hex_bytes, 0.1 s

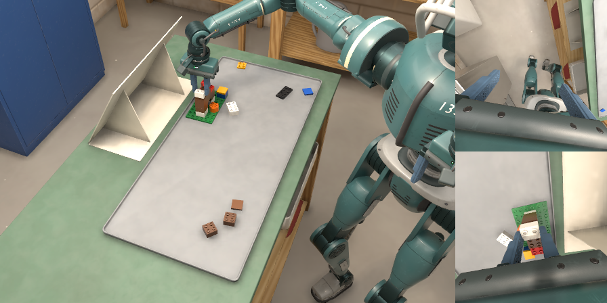R -89 974 1158, 0 100 -1, -94 0 34, 30. L 394 685 509, 0 100 0, -56 0 83, 110. Base. Camera 1089, 0 74 67, 100 0 0

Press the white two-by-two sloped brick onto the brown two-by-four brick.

7FA80980C800800800FF7800800800800800800000800800800
